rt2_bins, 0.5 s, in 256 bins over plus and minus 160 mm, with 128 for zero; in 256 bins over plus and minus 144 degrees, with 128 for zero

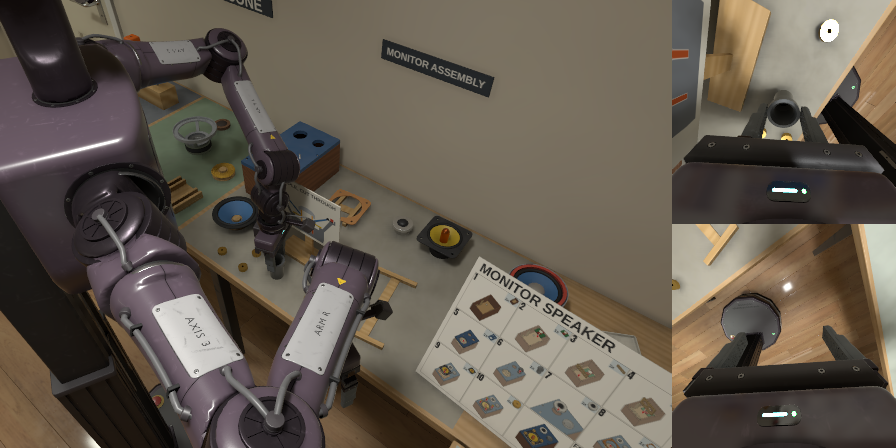R 301 -313 192, 0 0 -100, 0 -100 0, 110. L 344 75 64, 0 1 -100, -72 -70 0, 47. Base. Camera 111 -673 979, 33 62 -71, 89 -45 2

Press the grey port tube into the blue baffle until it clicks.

0 128 128 128 128 128 128 0 128 129 128 128 128 128 174 128 128 128
